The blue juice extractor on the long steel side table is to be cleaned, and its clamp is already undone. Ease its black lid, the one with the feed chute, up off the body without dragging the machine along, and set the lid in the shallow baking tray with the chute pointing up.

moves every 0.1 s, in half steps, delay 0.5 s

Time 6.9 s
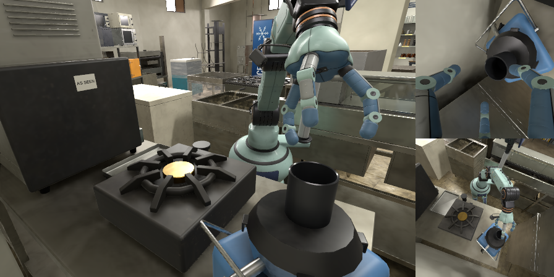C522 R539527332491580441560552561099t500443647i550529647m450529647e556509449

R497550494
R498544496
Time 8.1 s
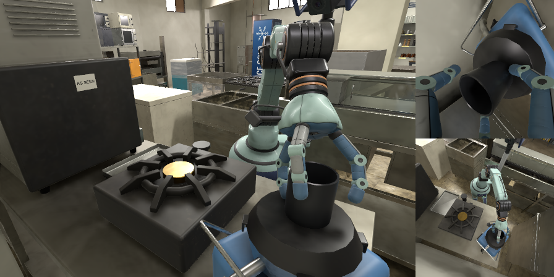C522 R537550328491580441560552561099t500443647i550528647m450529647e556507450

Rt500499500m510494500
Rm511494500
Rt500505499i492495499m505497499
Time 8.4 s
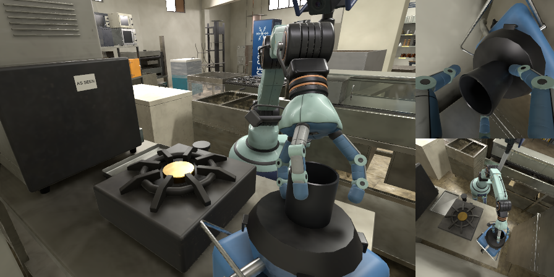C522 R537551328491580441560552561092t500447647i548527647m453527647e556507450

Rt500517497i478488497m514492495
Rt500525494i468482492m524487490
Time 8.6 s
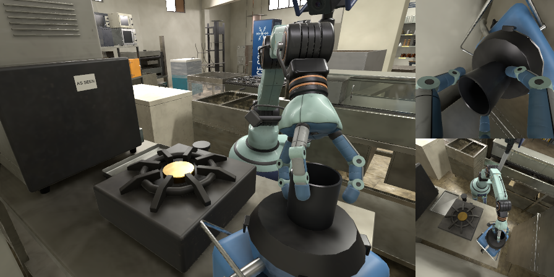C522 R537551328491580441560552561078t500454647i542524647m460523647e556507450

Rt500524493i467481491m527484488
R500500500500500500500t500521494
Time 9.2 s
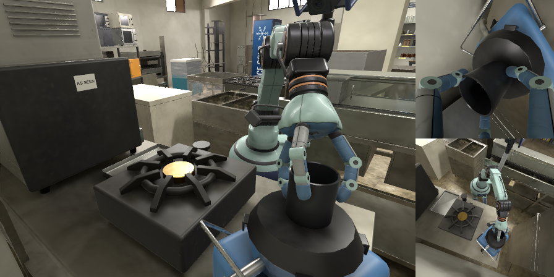C522 R537550328491581442560551561067t500461645i543522646m467520646e556507450

R500476498508500503500t500513496i472493492m529484488
R500472502504500500500
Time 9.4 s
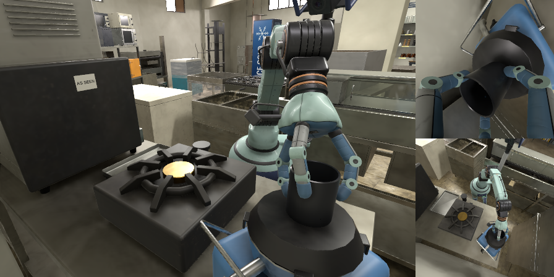C522 R537550328491582443560550563065t500464644i542521646m467520646e556509449

R497462510
R490460515i473492492m530486488
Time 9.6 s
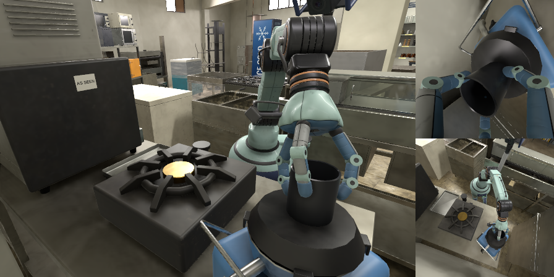C522 R537548328490584446559548565062t500466644i539520646m465519646e556512446

R481470524
R479484528t499511497i472493492m531486488
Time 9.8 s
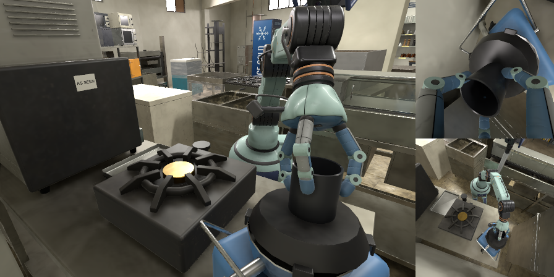C522 R537546328489586450559546566062t500466645i537521646m464519647e556516442

R488492519
hold
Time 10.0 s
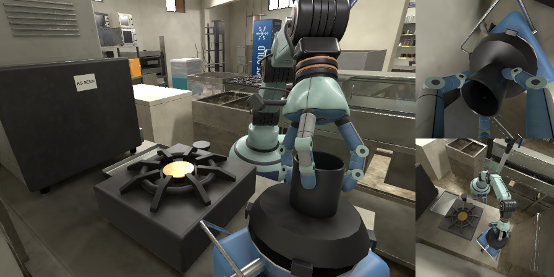C522 R537543328490586450559546567062t500466645i537522646m464519647e555518440

R500500500
hold
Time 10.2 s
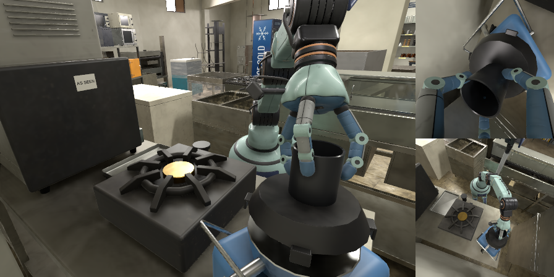C522 R536539330490586450559546567062t500467644i537522646m464519647e555516442

Rt499510497i473493492m532487487
Rt499509497
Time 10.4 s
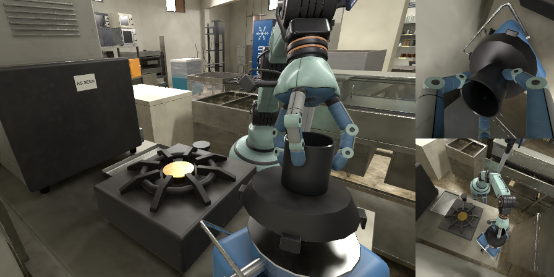C522 R534538333490586450559546567062t500467644i536523646m463519647e554513445

hold
R495498505t499509498i473493492m533488487
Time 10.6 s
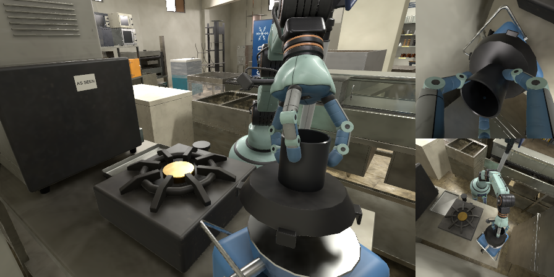C522 R534538333490586450559546567062t500467644i536523646m463519647e554513445

R486496514t499508498i473494492
R472496531500502500500t499508498m534488487
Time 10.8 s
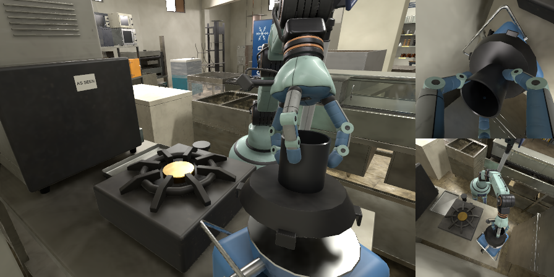C522 R533538333490586450559546567062t500467644i536523646m463519647e554513445

R458494549t499508498
R444492566500506500500t499507498
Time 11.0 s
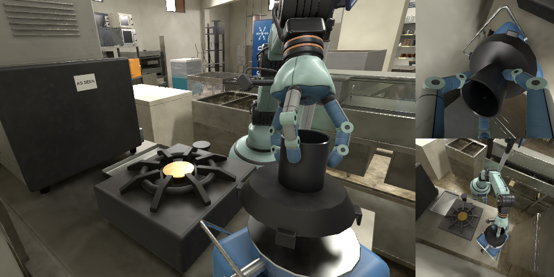C522 R533538333490586450559546567062t500467644i536523646m463519647e554513445

R430492576502512500500t499507498
R426492580502516500500t499507498i473494492m535489486
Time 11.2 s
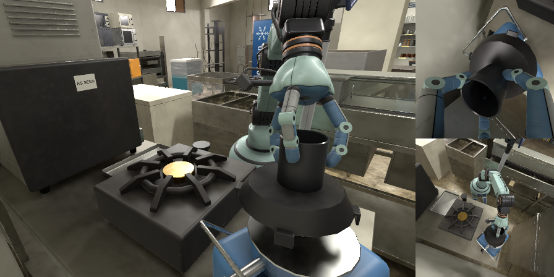C522 R532538334490586450559546567062t500467645i536524646m463519647e554511447

R426492582502520500500t499507498
R427492584502524500500t499507498
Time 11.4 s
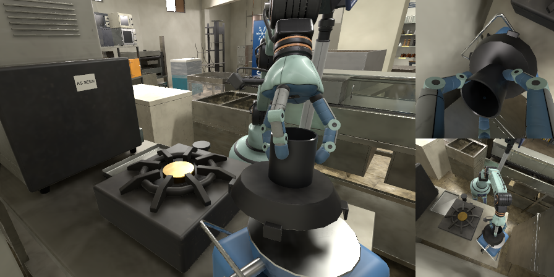C522 R528538339489586450560546566062t500467645i536524646m463519647e553506452

R429494584502526500500t499507498m535490486
R431494584502524500500t499507498
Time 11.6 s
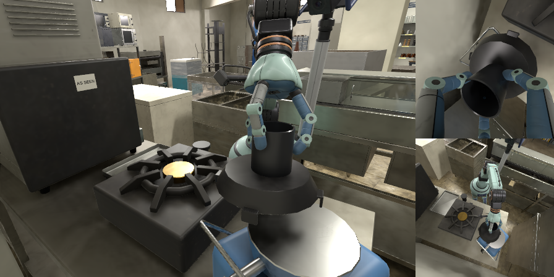C522 R518537349487586451563545563062t500467645i536524646m463519647e552500460

R431494584504524500500t499506498m535490486
R431494586504526500500t499506498i472493492
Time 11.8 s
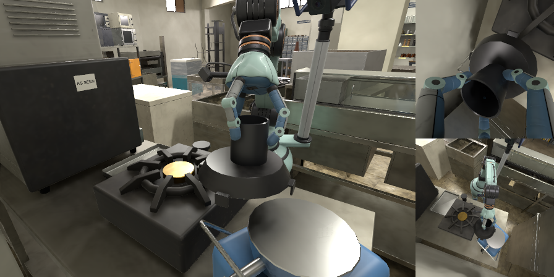C522 R512537356484586452567545559062t500467645i536524646m464519646e552496467

R431496586502526500500t499506499m535490486
R433496589502524500500t499506499
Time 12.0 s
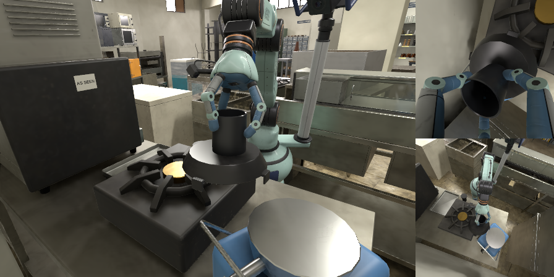C522 R504536365480586454572545552062t500467645i536524646m464519646e552493473

R435498589504524500500t499506499
R435498589504526500500t499506498m535490486
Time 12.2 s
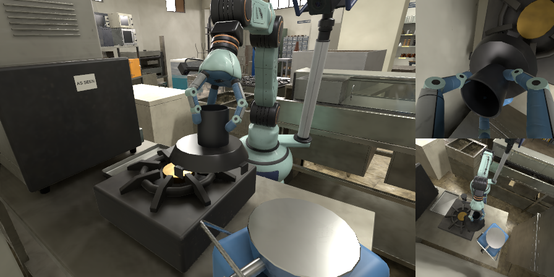C522 R494536377475587457578544544062t500467645i536524646m464520646e553490478

R437498589502526500500t499506498m536490486
R437500589502526500500t499506499
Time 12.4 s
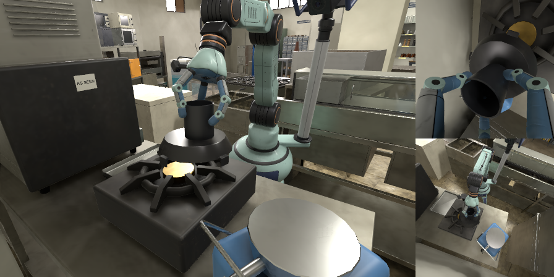C522 R488535384472587459581544538062t500467645i536524646m464520646e553488482

R439500589502524500500t499506499m535490486
R439500591504524498500t499506499m536490486
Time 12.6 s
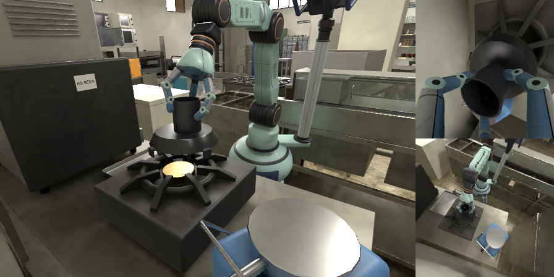C522 R481535394469587462584544531062t500467645i537524646m464520646e554487486

R440500591504526498500t499506498
R442502592502526500500t499506498
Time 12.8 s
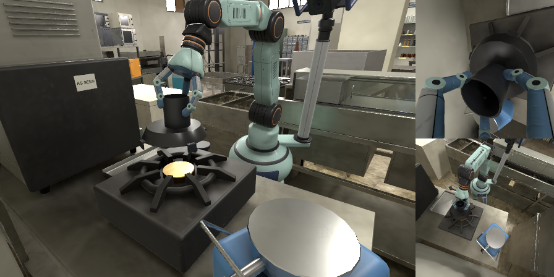C522 R472535406465587467588543521062t500467645i537524646m465520646e555486488

R444502592502524500500t499506498i471492491
R442506596504524500500t499505498
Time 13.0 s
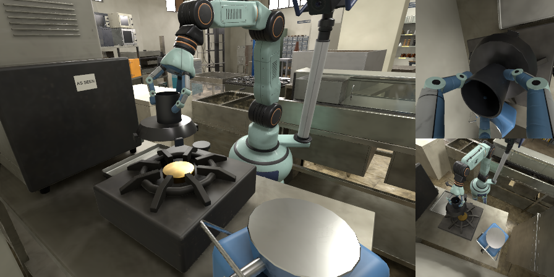C522 R467536414463588469589543515062t500467645i537524646m465520646e556486490

R442510594504524500500t499505498
R447526586502524500500t499505498m536490485
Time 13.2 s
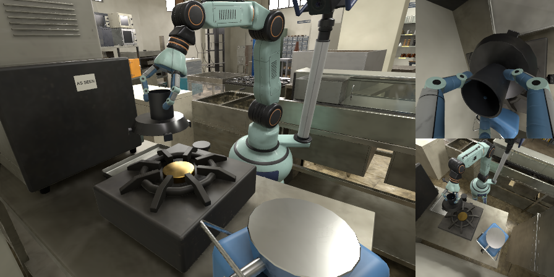C522 R459536427460588475591542505062t500467645i537524646m465521646e555485491

R452548579502524500500t499506499
R462570564504520500500t499506499
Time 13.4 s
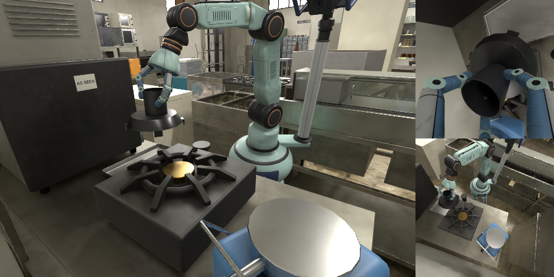C522 R454536434459588478591542499062t500467645i537524646m465521646e555485492

R475586543502514500500t499506499m535490486
R487590523502508500500t499506498
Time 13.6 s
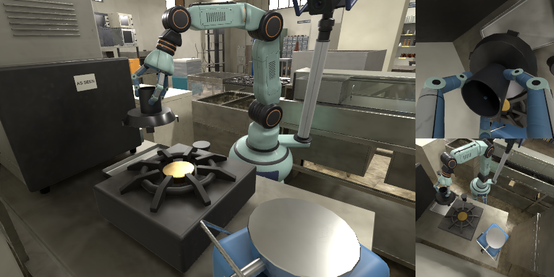C522 R448537445457589482590542491062t500467645i537524646m465521646e553485493

R495586507t499506498
R500578500t499506498
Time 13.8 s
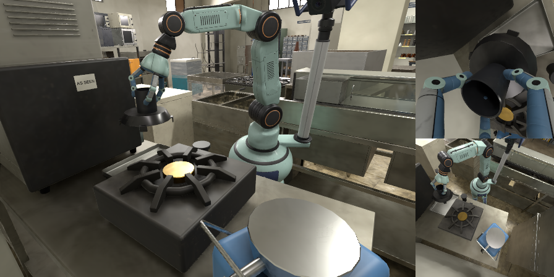C522 R443542454456589486589542483062t500467645i537524646m466521646e551486493

R502570500t499505498
R500556500t499505499
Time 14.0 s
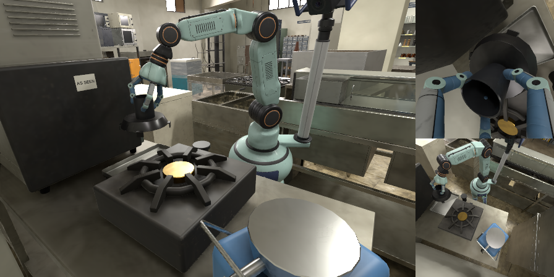C522 R439552459456589489588542479062t500467645i537524646m466521646e549486492

R500542500t499505499
R502526500t499505499
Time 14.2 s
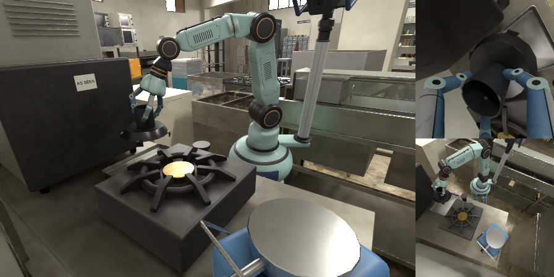C522 R439561460455589490588542478062t500467645i537524646m466521646e547486492

R502508500t499506498
Rt499506498
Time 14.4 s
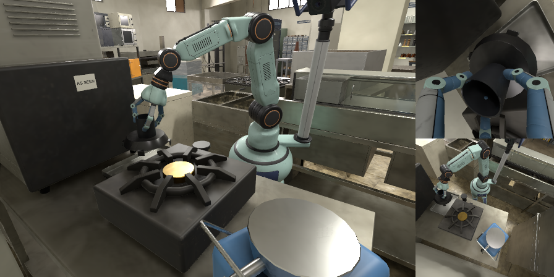C522 R439570460455589490588542478062t500467645i537524646m466521646e546487491

Rt499506498
Rt499505499m535490486
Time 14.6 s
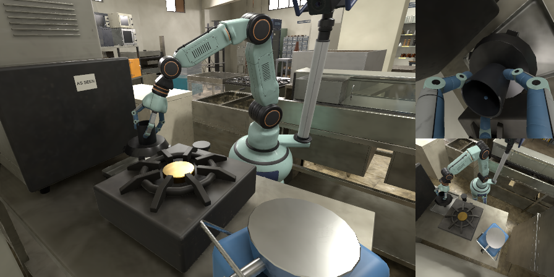C522 R438575460455589490588542478062t500467645i537524646m466521646e544488490

R498506502t499505499
R494518503t499505499
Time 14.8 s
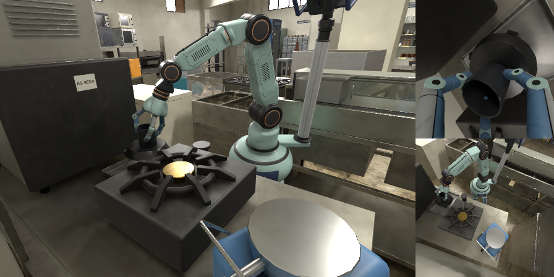C522 R439576460455589490588542478062t500467645i537524646m466521646e544488490

R491530505500500498500t499506498
R493534505500500496500t499506498
R496530503t499506498
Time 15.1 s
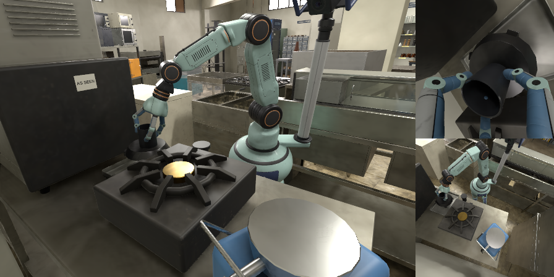C522 R439576460455589490588542478062t500467645i537524646m466522646e544488490

R498526502t499505499
R500522500t499505499
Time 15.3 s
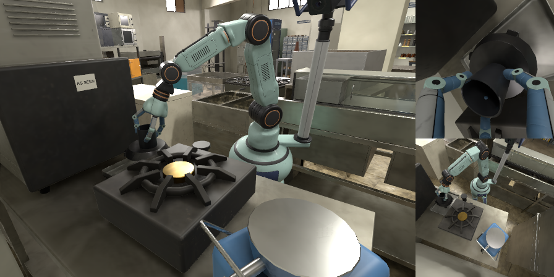C522 R438578460455589490588542478062t500467645i537524646m466522646e542488490

R502520500t499505499
R502516500t499506498
